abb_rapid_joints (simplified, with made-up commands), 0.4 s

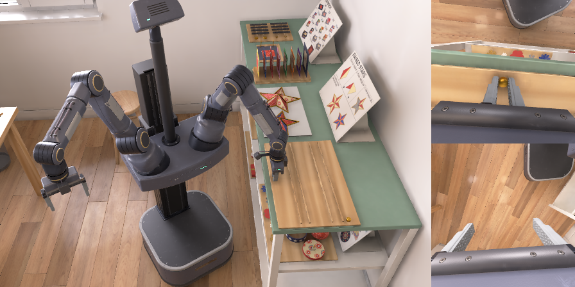R joints 41 -2 -1 86 -15 82 -42, 284 -516 292, 0 0 -100, 0 100 0, 110. L joints -27 42 -56 115 28 34 20, 393 303 24, 0 0 -100, -87 48 0, 17. Torso joints 536. Base. Camera 1306 -501 1355, -64 36 -68, 51 86 -3
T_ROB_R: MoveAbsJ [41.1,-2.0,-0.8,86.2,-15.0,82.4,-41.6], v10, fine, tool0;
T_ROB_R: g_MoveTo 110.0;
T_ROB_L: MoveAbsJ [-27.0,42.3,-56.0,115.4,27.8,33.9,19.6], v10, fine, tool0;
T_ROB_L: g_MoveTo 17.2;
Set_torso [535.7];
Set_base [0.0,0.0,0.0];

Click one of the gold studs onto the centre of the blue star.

T_ROB_L: MoveAbsJ [-29.8,40.6,-58.8,115.2,25.9,36.5,21.2], v50, fine, tool0;
T_ROB_L: g_MoveTo 9.6;
Set_base [0.0,-0.1,0.0];
